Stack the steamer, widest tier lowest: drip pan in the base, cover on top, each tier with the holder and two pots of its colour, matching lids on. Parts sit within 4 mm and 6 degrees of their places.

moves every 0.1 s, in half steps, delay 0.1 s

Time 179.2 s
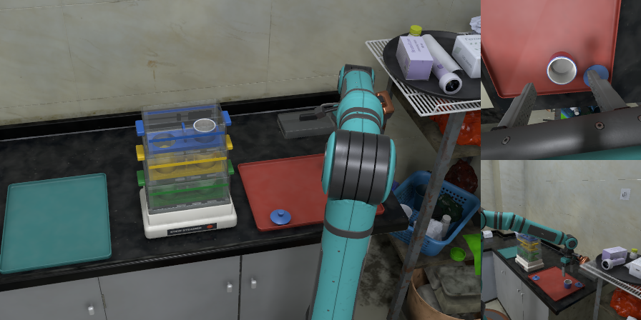C540 R582763576500600500467500595072

R503528500500506500500
hold
hold
hold
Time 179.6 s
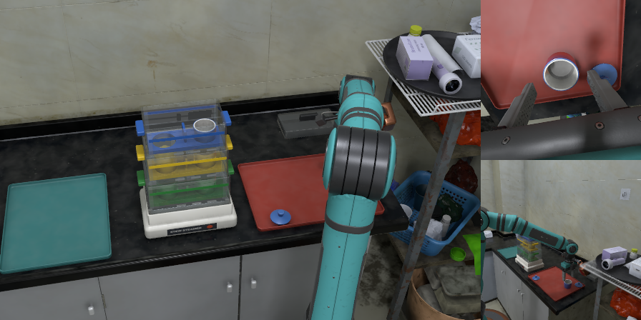C540 R583769576499600500474500597072

R501510498
R500524497
R500538497
R500544497
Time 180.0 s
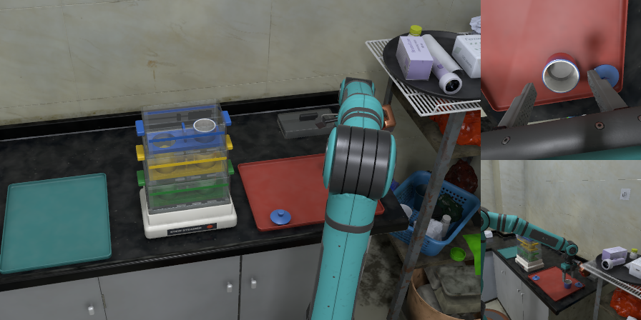C540 R583772576500600500474500597072

R500540500
R500534500
R500524497
R500516497
